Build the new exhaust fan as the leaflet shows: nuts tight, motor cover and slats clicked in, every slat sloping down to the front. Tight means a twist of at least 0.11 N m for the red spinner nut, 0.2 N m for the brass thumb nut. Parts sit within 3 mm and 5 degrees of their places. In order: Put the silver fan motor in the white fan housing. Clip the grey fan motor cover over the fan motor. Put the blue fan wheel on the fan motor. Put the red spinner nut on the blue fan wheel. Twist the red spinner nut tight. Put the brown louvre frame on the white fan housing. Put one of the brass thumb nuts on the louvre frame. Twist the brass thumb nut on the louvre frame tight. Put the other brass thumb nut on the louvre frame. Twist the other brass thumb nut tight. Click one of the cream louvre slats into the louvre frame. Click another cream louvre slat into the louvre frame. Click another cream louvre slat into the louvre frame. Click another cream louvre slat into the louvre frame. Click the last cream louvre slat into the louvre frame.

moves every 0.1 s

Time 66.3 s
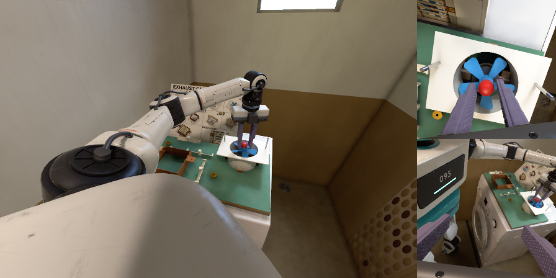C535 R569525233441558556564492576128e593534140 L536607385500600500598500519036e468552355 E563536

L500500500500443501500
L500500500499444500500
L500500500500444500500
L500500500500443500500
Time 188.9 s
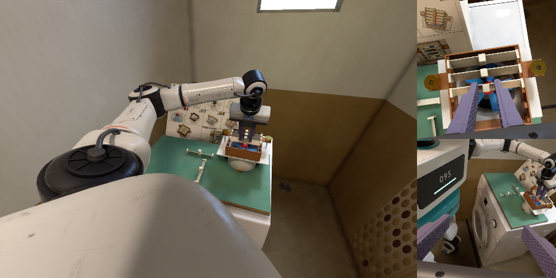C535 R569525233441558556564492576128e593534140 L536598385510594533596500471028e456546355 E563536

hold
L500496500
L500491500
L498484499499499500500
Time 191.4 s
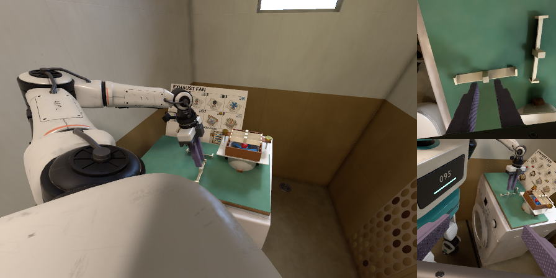C535 R569525233441558556564492576128e593534140 L490614367520598495522500598028e413531333 E563536

L500509500
L500517500500499500500
L499523500
L500519499
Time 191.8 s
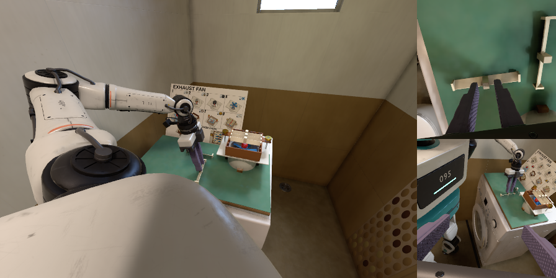C535 R569525233441558556564492576128e593534140 L490621367520598496521500598028e414531335 E563536

L500512499
L500505500
hold
hold
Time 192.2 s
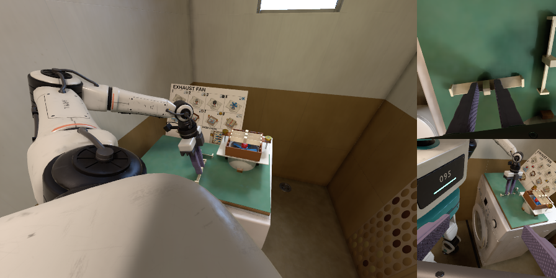C535 R569525233441558556564492576128e593534140 L490624367520598495521500598028e415531335 E563536

L500501500500500500472
hold
hold
hold
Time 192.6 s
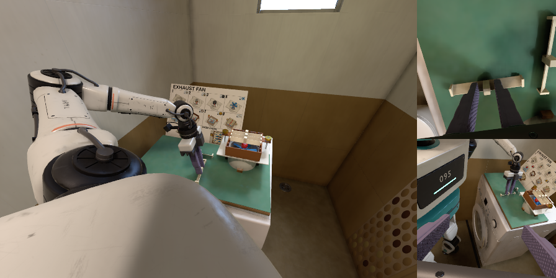C535 R569525233441558556564492576128e593534140 L490624367520598496521500598028e415531335 E563536

hold
hold
hold
hold
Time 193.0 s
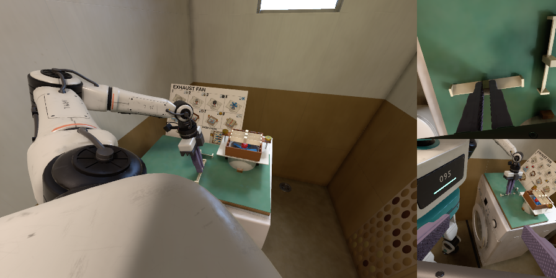C535 R569525233441558556564492576128e593534140 L490624366520598495521500598011e415531335 E563536

L500500501
hold
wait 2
L500497500
L500491500
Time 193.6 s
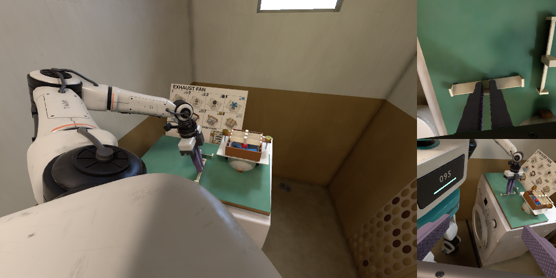C535 R569525233441558556564492576128e593534140 L490623367520598496521500598011e415531335 E563536

L501479500501499500500e493501494
L503467501503497501500
L510458505507490502500
L519454508511481502500
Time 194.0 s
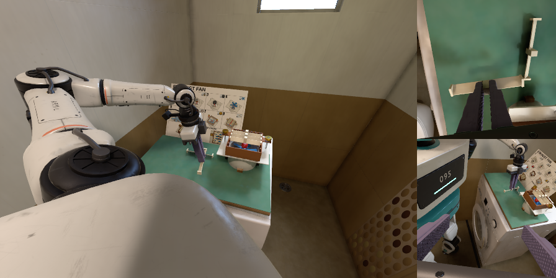C535 R569525233441558556564492576128e593534140 L493608368518598506510493599011e413531333 E563536

L530453512512471501500
L539457514511463498500
L544468514506459494500
L546480512501458491500
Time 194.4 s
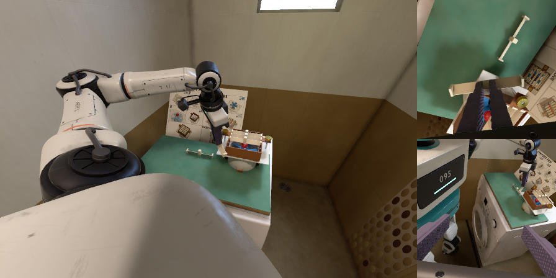C535 R569525233441558556564492576128e593534140 L509591374514596526456482588011e424535343 E563536

L547489511497457490500
L546493510494458491500
L542495508492461493500e554514518
L537496506492466495500e550507512
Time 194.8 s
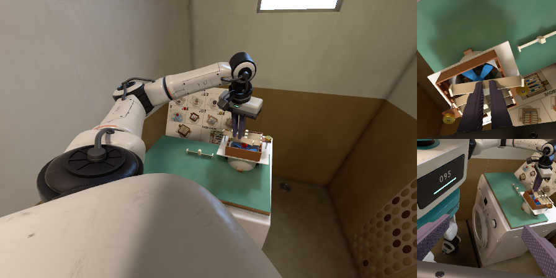C535 R569525233441558556564492576128e593534140 L528588378509597523412497547011e447543353 E563536

L527500504495475497500e536506506
L516505503497484499500e524505503
L507510501498493500500
L502510500499498500500
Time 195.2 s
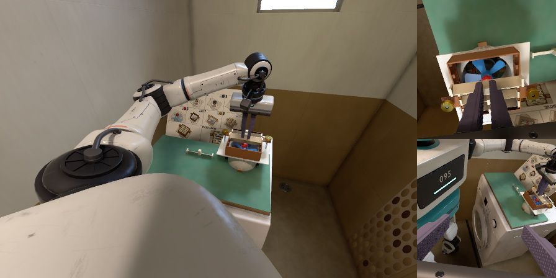C535 R569525233441558556564492576128e593534140 L534591379505598520404500529011e459545355 E563536

L500507500
hold
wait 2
L499500500
L499501500
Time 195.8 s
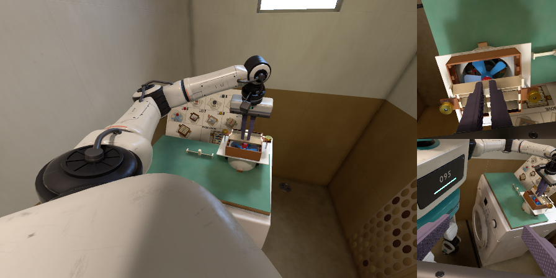C535 R569525233441558556564492576128e593534140 L534592379505598520404500528011e459545355 E563536

L499502499500500499500
L499503499
L500504500
L500505500
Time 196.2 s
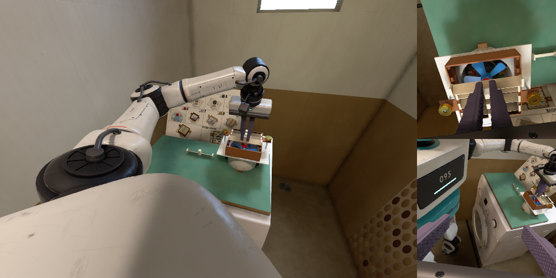C535 R569525233441558556564492576128e593534140 L534593379506598520404501528011e458545355 E563536

L500506500
L500508500
L500509500
L500508500
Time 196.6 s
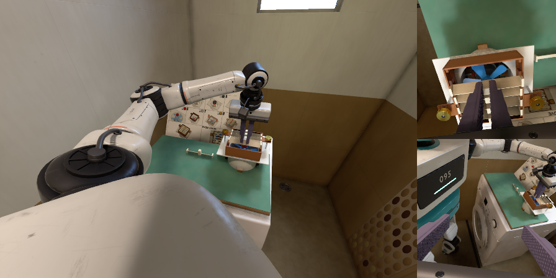C535 R569525233441558556564492576128e593534140 L534597379506598520404501528011e457546355 E563536

L500506500
L500504500
L500502500
hold
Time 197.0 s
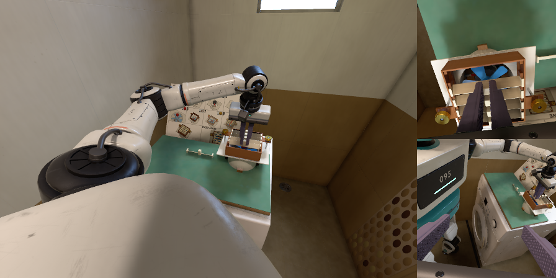C535 R569525233441558556564492576128e593534140 L534598379506598520404500528011e457546355 E563536

hold
L500503500
L500505500
L500509501
L500512501
L500514501
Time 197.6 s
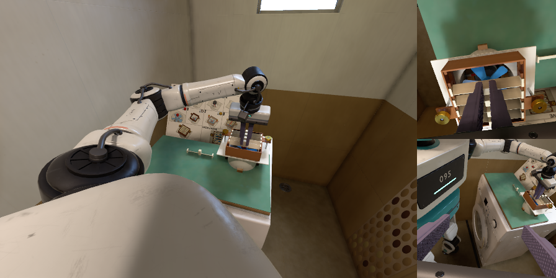C535 R569525233441558556564491576128e593534140 L534599379507598520404501528011e457547355 E563536

L500515501
hold
hold
L500511501
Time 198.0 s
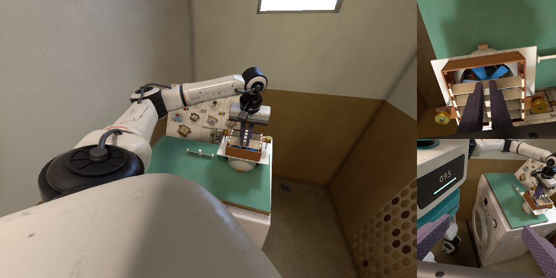C535 R569525233441558556564491576128e593534141 L535599380507598521404501528011e457547355 E563536

L499507501
L499502500
L499499500
L500498500
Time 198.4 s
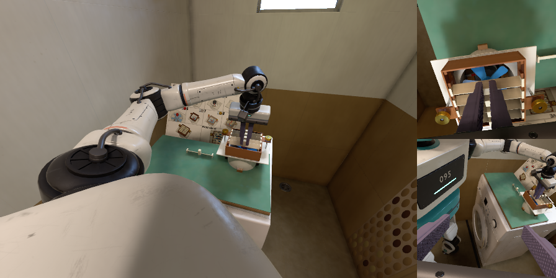C535 R569525233441558556564492576128e593534140 L534598379507598520404501529011e456546355 E563536

hold
hold
L500499500
L500500500499500500517
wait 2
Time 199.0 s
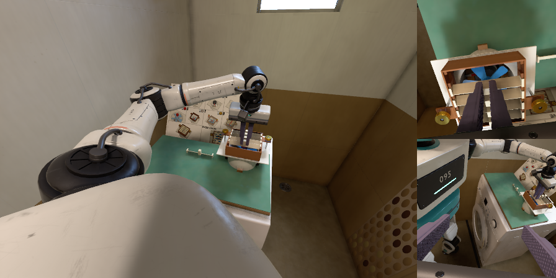C535 R569525233441558556564492576128e593534140 L534598379507598520404501528011e457546355 E563536

hold
hold
hold
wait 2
L500496499
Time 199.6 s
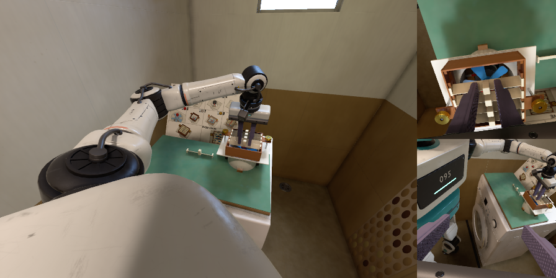C535 R569525233441558556564492576128e593534140 L534598379507598519404501528028e457546355 E563536

L499490500
L498484501501500500500
L495482502502500499500
L486487507505500498500
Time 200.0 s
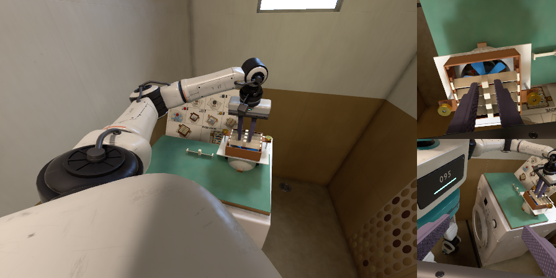C535 R569525233441558556564492576128e593534140 L533592379507598521404501529028e456545355 E563536

L476495512507500497500
L464500518507500496500
L456502521505500497500
L452503521
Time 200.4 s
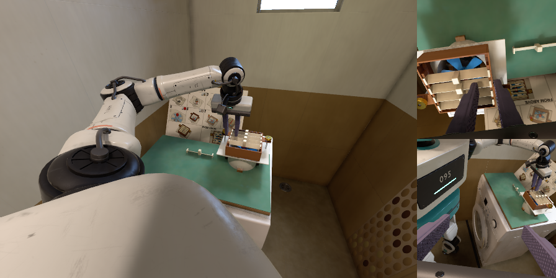C535 R569525233441558556564492576128e593534140 L519591386512595530404503529028e438541350 E563536

L451505520499500500500
L450509518490500504500
L451515515481500507500
L458526510475500509500
